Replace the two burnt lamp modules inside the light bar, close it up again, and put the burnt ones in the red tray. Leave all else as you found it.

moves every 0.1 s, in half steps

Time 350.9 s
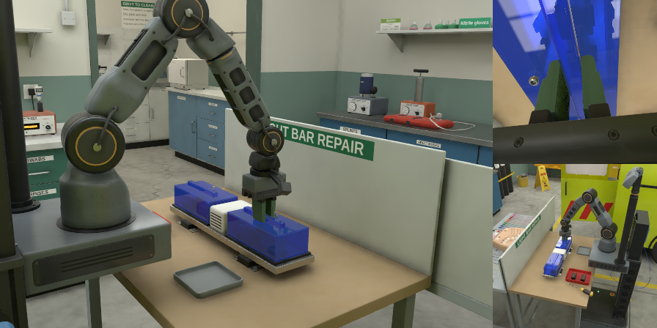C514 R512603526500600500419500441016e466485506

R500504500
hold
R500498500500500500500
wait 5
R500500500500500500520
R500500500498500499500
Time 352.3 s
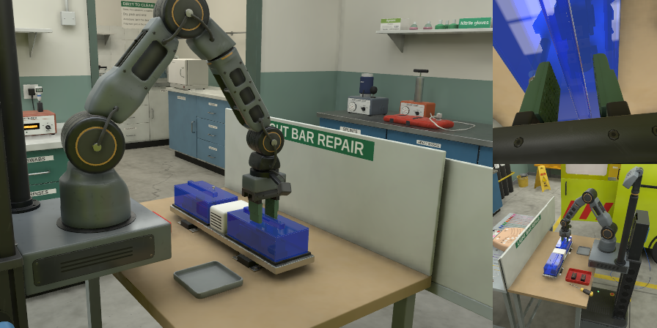C514 R512603526500600500419500442036e466485506

hold
hold
R500480500
R498462499502498501500
R486460503505486503500
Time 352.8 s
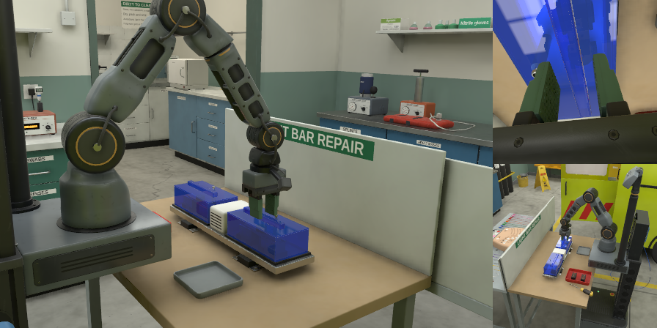C514 R512599526500600500419500441036e464483505

R471468513507468507526
R442466525512442515500
R412460533514420523500
R390464538514406530500
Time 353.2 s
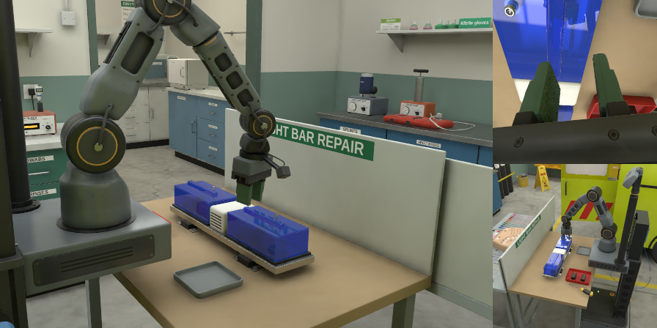C514 R501592531489599506448499415036e456478503

R378474542512400533500
R373484542506398536500
R373488539499396537500
R375492536490396536500
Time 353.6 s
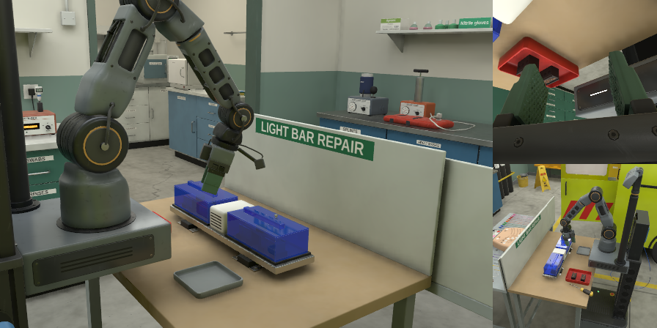C514 R478588539466594496511499401062e450477508

R378494535485398533500
R381498533479398530500
R384502532474398527500
R387506534469398521500
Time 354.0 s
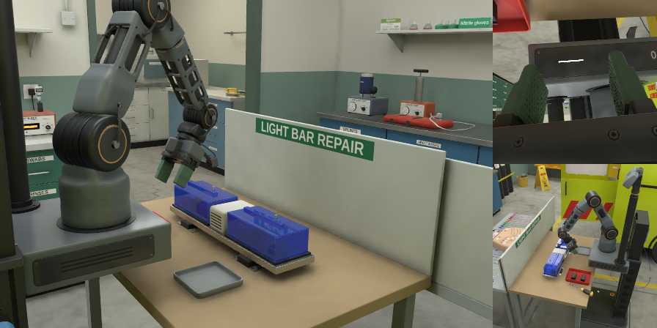C514 R450586547466580451582499443062e442481523

R389508535466398514500
R391512536465398507500
R394514538467398501500
R398520543466398493500
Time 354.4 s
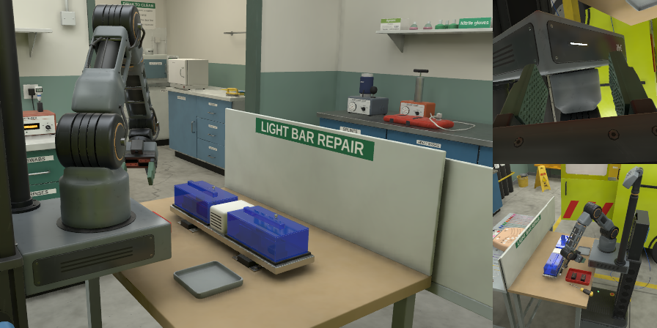C514 R427588555512562423599499515062e422491541

R402524545468398487500
R402530548471400482500
R403536551475400475500
R407546553480398471500
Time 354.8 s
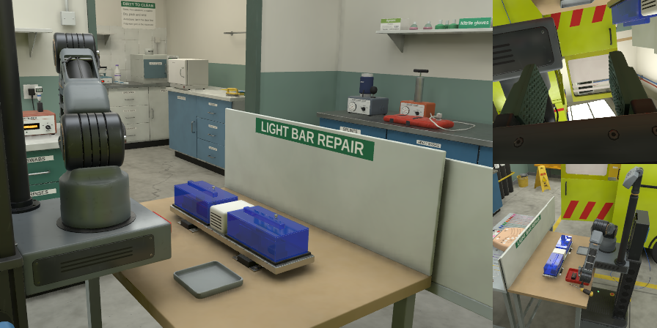C514 R408593565566543438569500573062e393508546

R411556553487398468500
R423570549494402468500
R437578541497408470500
R460568531500428477500
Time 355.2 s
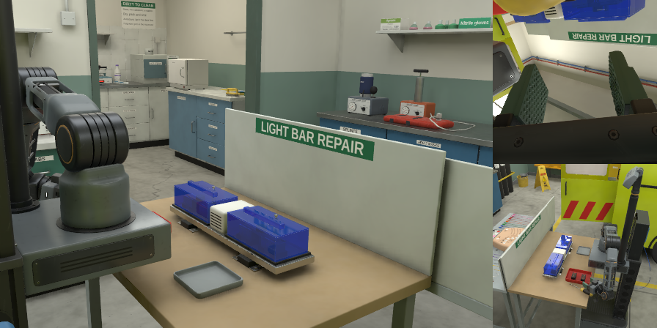C514 R389608576599516505494500600062e371528540

R479550520504450486500
R494526510503474495500
hold
hold
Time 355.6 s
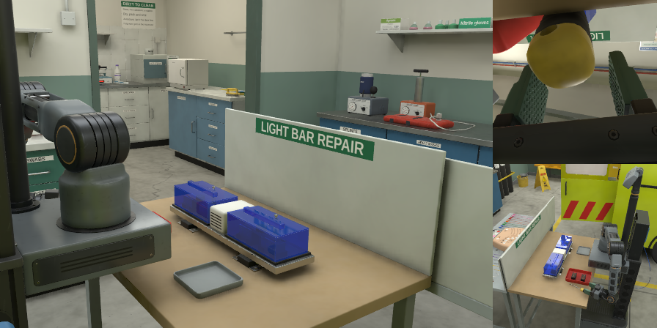C514 R386615579595510528472500596062e366535538

hold
hold
R502512501
R502524501
R501536503501500498500
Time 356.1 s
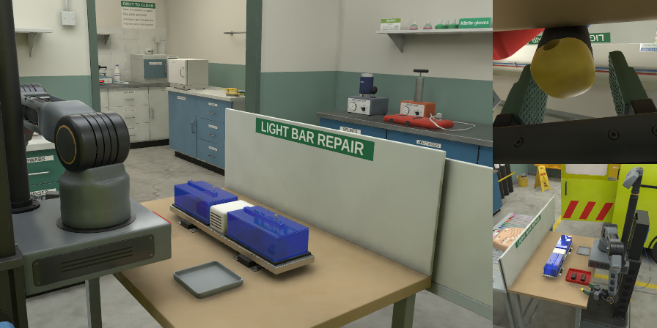C514 R386616579595510528472500596062e366537538

R499540502
R500536500
R501524498499500502460
R501512498499500502460
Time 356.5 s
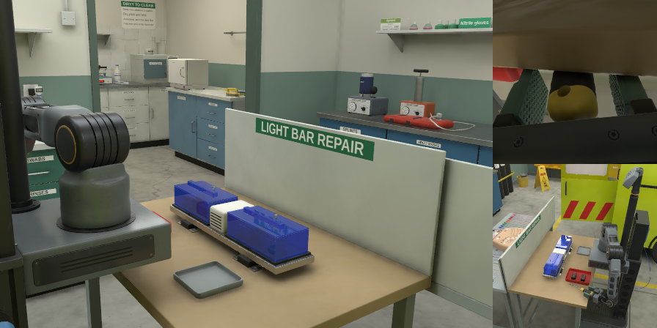C514 R386624579596509528472500596062e366544539

R500504500500500500460
hold
R499500502502500501460
R501500503502500501465
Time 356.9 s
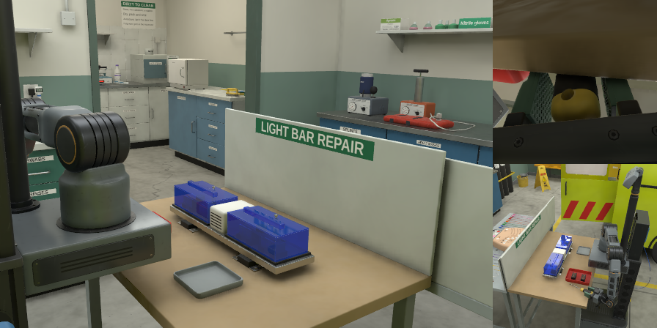C514 R386625579596509528472500596042e366545539

hold
hold
hold
hold
R500490500
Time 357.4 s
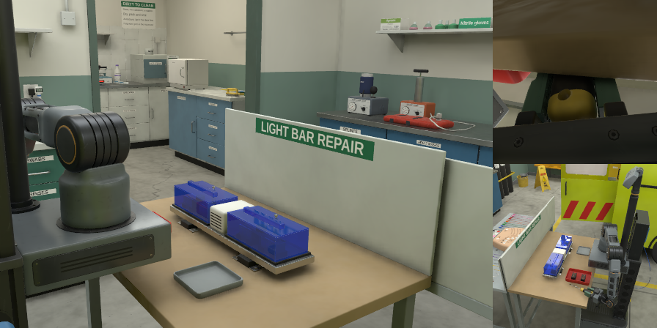C514 R386625579596509528472500596033e366545539

R500478500499498502500
R502468501499500506500
R506462499495500511500
R513444498494500522500
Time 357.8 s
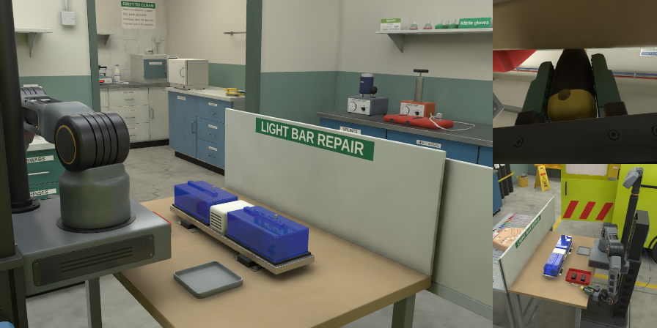C514 R386620579595513528472500596033e367536538

R523422497490502531500
R541406495488502542500
R556400492487502548500
R575402489485502552500
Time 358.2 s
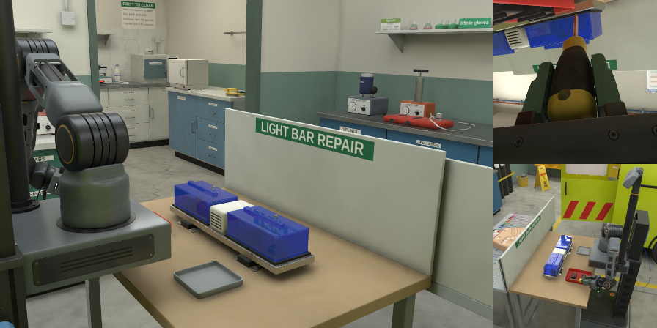C514 R394600578586543525472500596033e379505534

R587408488485502552500
R598416485485502552500
R605424482485502552500
R611432479485502552500
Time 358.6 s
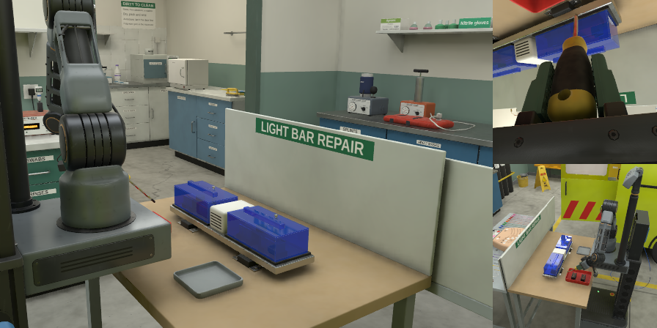C514 R415583575563576517473500596033e407478519

R612440477485502552500
R614446474485502552500
R617450471487500551500
R620454465488500547500
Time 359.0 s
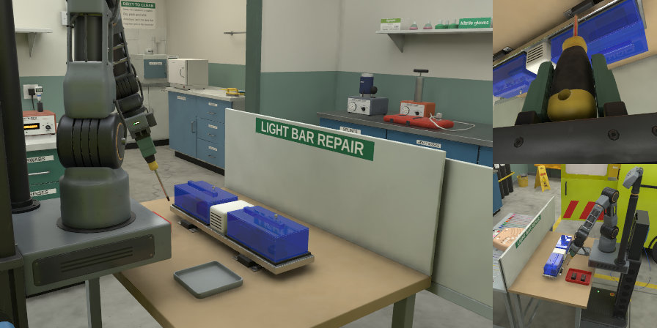C514 R439571569528596507475500597033e424470499

R619458463488500542500
R621462459489500533500
R625466457493500524500
R626472451494500513500
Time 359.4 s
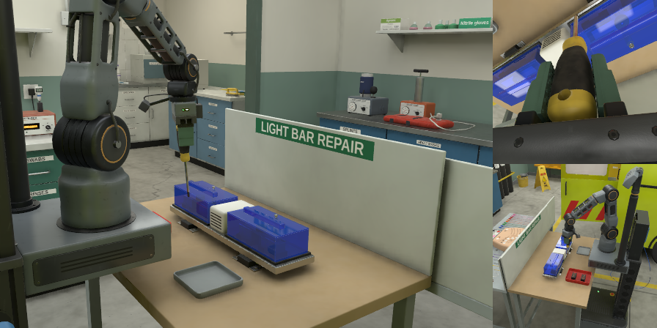C514 R465563560502600502476499597033e429470495

R628476447
R626478444497500501500
R626482439
R626488436
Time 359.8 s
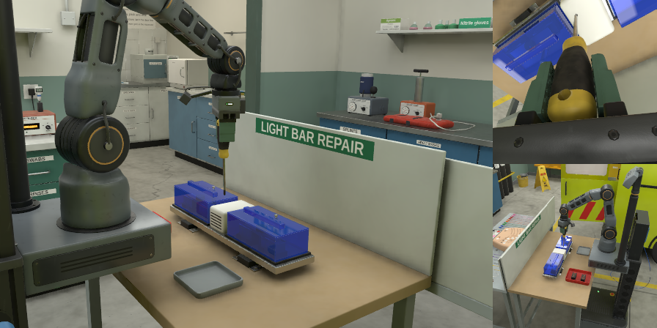C514 R491558548500600501476499597033e435471496

R624494435497502498500
R613500438
R597506445
R569510460
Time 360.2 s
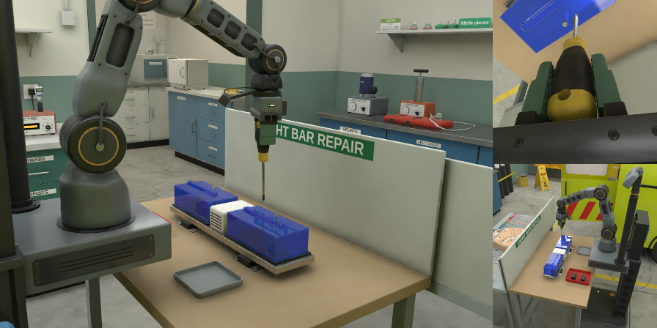C514 R515558535500600501477499597033e446473498

R542512477
R520516491
R507520497
R500516500
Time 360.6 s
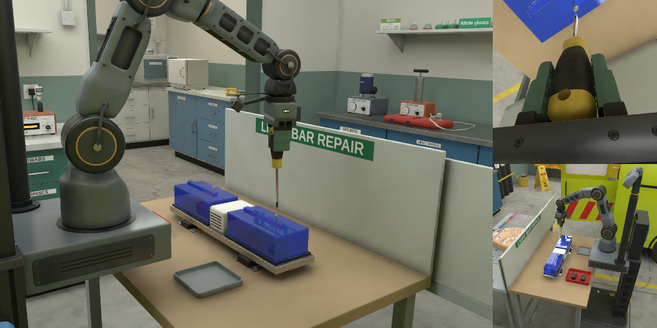C514 R521561531500600500477500597033e451475499

hold
hold
hold
R500506500
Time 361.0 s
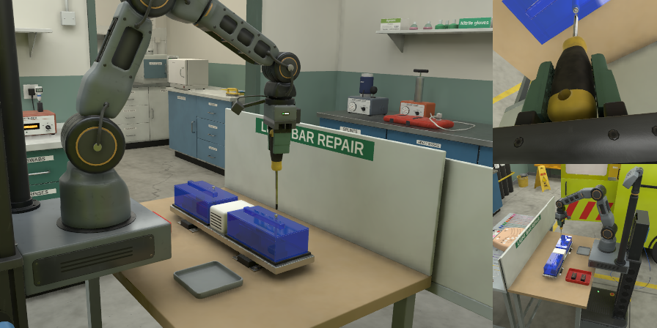C514 R521562531500600500477500597033e451475499

R500512500
R500520500
R500522500
R500516500
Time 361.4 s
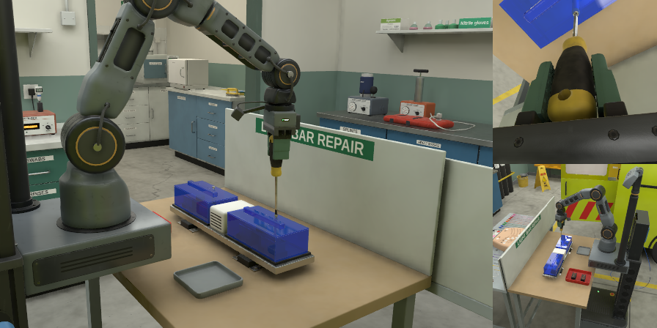C514 R521565531500600500477500597033e453476500

hold
hold
R500506500500546500500
R500506500500594500500
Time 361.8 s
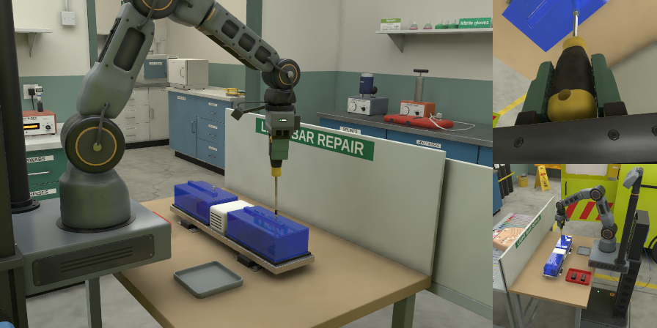C514 R521565531500600500499500600033e453476500

R500506500500612500500
R500506500500614500500
R499506502500614500500
R499506502500616500500
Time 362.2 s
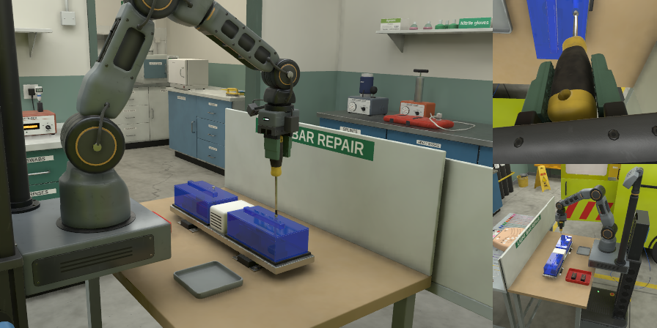C514 R520565532500600500573500568033e453476500

R500506500500616500500
R500506500500614500500
R500506500500614500500
R499506502500614500500
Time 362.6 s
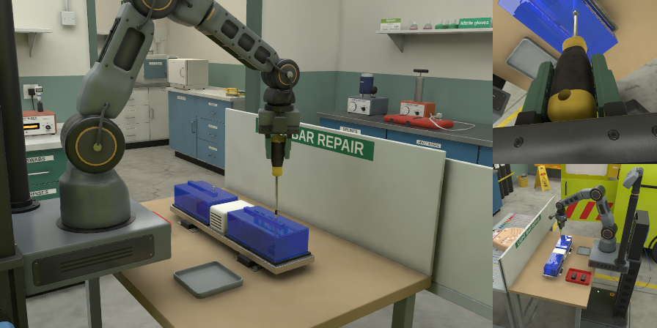C514 R520565532500600500600500502033e453476500

R499506502500614500500
R502506501500614500500
R502506501500616500500
R502506501500616500500
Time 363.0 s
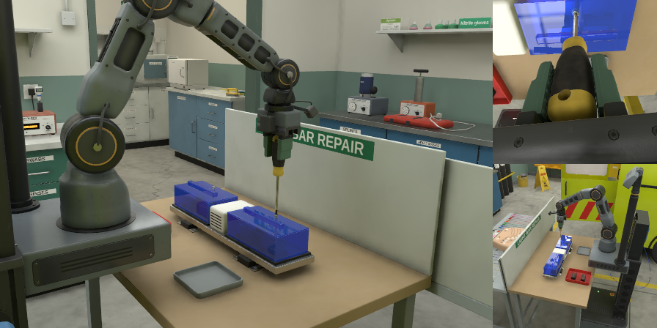C514 R520565532500600500560500420033e453476500

R502506501500614500500
R502506501500614500500
R500506500500616500500
R500506500500616500500
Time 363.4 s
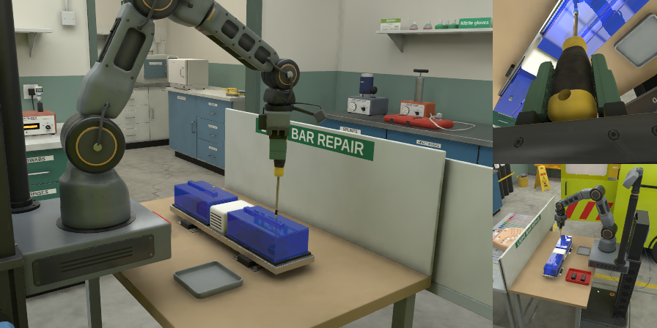C514 R521565532500600500481500402033e453476500

R501506498500614500500
R503506499502614501500
R503506499502616501500
R500506500500614500500
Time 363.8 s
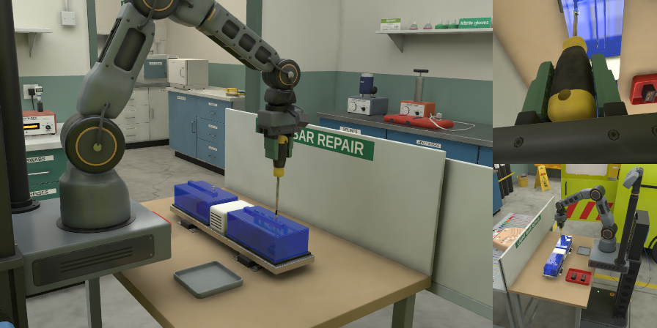C514 R521566532500600500414500449033e453476500

R500506500500614500500
R501506498502614501500
R501506498502616501500
R500506500500616500500
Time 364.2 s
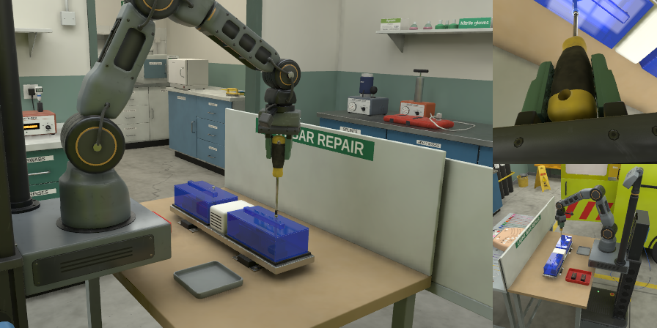C514 R521566532500600500404500529033e453476500

R500506500500614500500
R500506500502606501500
R500506500502568501500
R500506500500528500500
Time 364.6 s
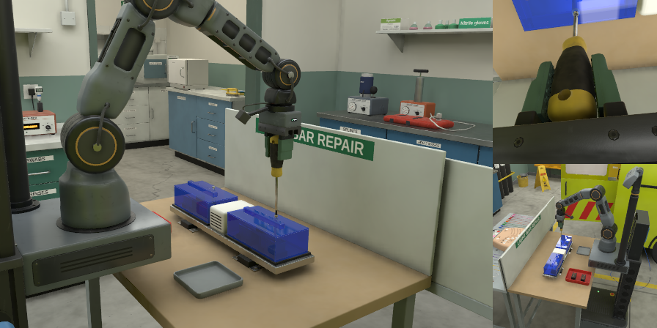C514 R521566532500600500437500578033e453476500

hold
hold
R500500500500502500500
R500494500500498500500
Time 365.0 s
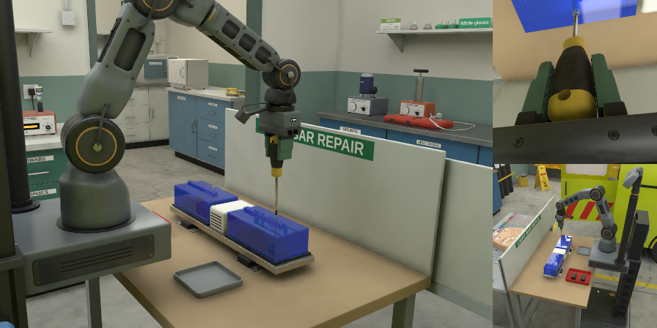C514 R521565532500600500440500580033e453476500

R500494500500456500500
R500496500500410500500
R502498501500386500500
R501498503500382500500
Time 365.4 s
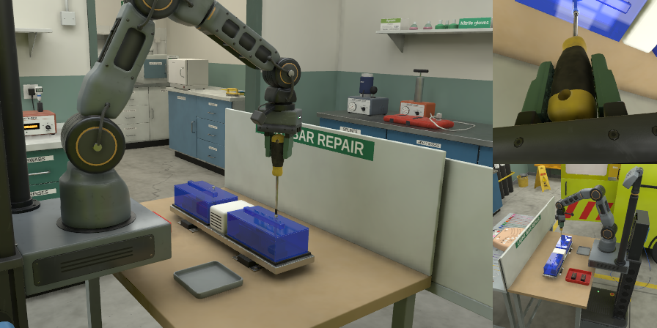C514 R521565532500600500404500527033e453476500

R499500502500382500500
R499500502500382500500
R500500500500382500500
R500498500500380500500
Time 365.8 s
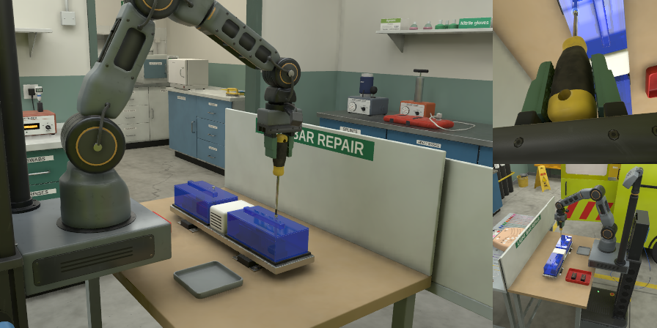C514 R521565532500600500412500453033e453476500

R500500500500380500500
R499500502500382500500
R497500501500382500500
R497498501500380500500
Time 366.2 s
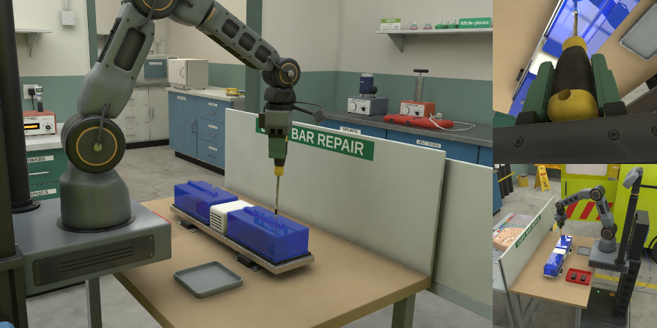C514 R521565532500600500490500400033e453476500

R498498499501380498500
R500500500501382498500
R498500499500382500500
R498500499498380499500
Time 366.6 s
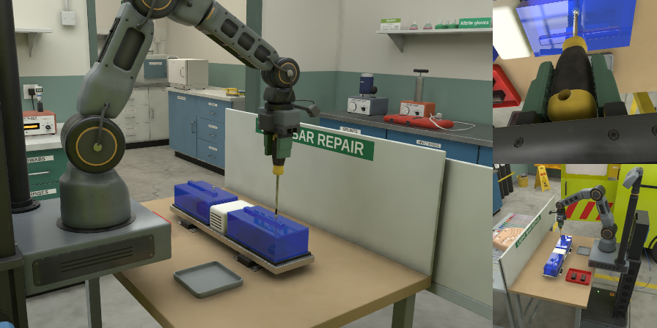C514 R520565532500600500570500429033e452476500

R499500497498380499500
R499500497500382500500
R501500498500382500500
R501500498500380500500
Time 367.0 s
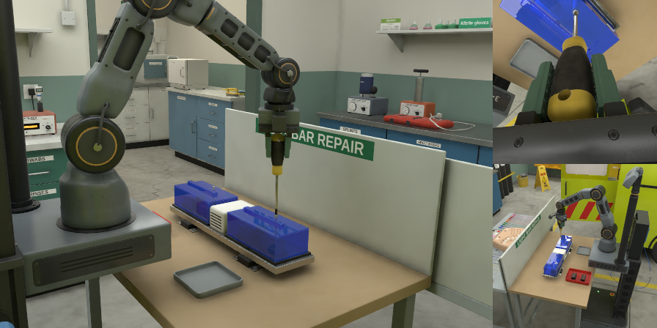C514 R520565532500600500600500498033e452476500

R501500498498380499500
R500500500501390498500
R500504500501430498500
R500508500500482500500
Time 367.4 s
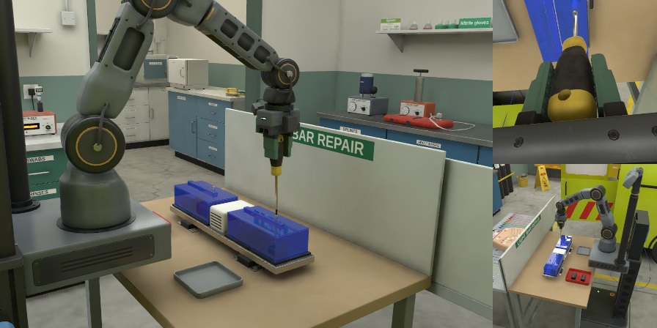C514 R520565532500600500575500566033e452476500

R500508500500544500500
R500506500500592500500
R500504500500614500500
R500504500500620500500
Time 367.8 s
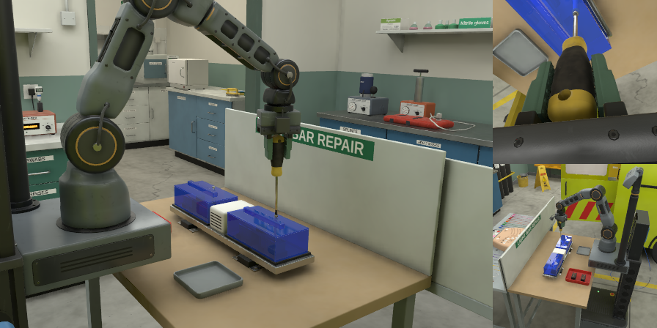C514 R520566532500600500600500507033e452476500

R501504503500620500500
R501504503500620500500
R502504501500620500500
R502504501500620500500
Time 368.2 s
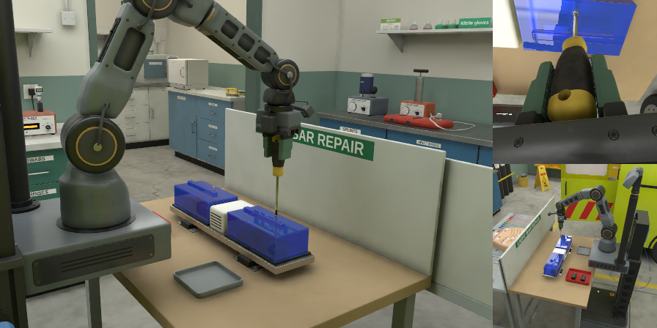C514 R520566532500600500570500429033e453476500

R502504501500620500500
R502504501500620500500
R501504498500622500500
R501504498500622500500
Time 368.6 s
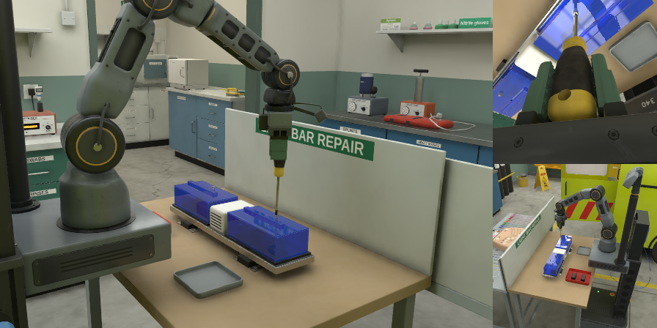C514 R521566532500600500501500400033e453476500

R501504498500620500500
R501504498500620500500
R501504498500620500500
R501504498500620500500
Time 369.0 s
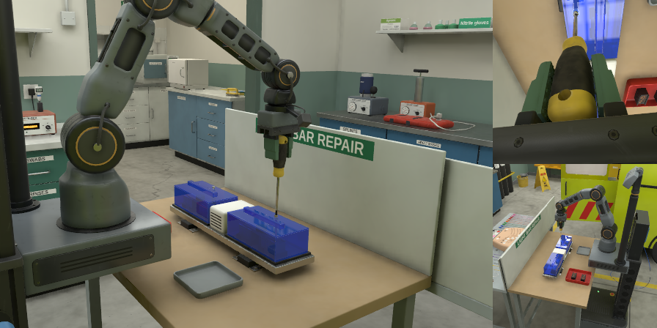C514 R521566532500600500417500443033e453476500

R501504498500620500500
R501504498500620500500
R501504498500620500500
R501504498500622500500
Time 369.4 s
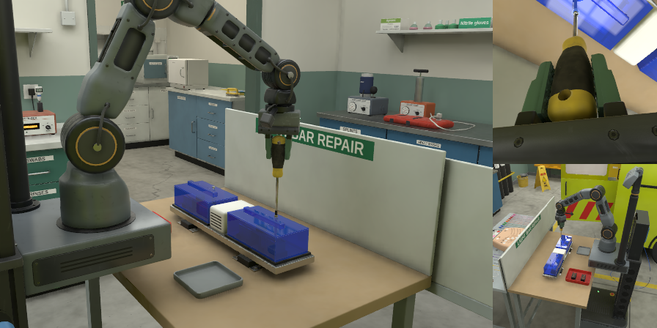C514 R521566532500600500404500527033e453476500

R501504498500622500500
R501504498500612500500
R500504500500572500500
R500504500
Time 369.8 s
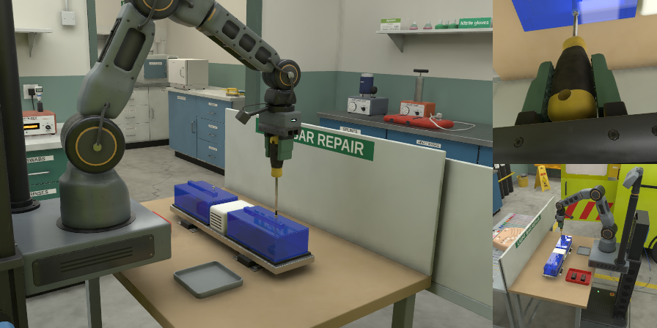C514 R521566532500600500439500579033e453476500

hold
hold
R500498500500504500500
R500494500500500500500
R500494500500458500500
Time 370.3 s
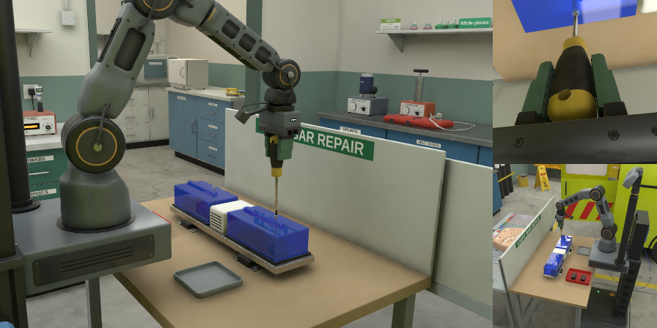C514 R521565532500600500439500579033e453476500

R500496500500410500500
R502498501500386500500
R501500503500382500500
R499500502500382500500
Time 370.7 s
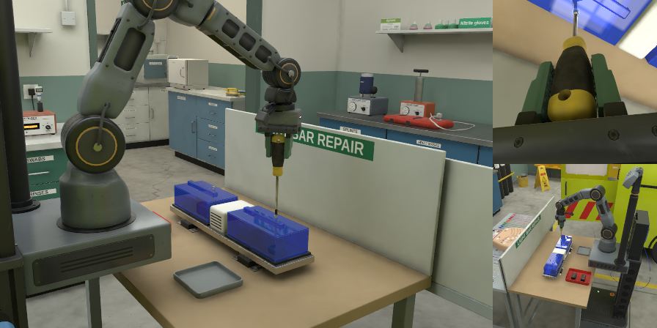C514 R521565532500600500404500527033e453476500

R499500502500380500500
R500498500500380500500
R499498502500382500500
R499500502500382500500
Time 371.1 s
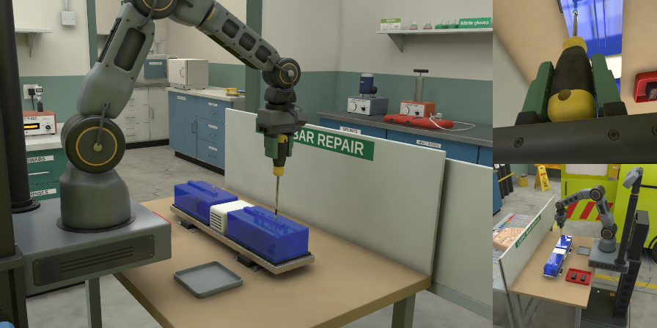C514 R521565532500600500424500435033e453476500

R499500502500380500500
R498500499500380500500
R498498499500382500500
R498500499501382498500
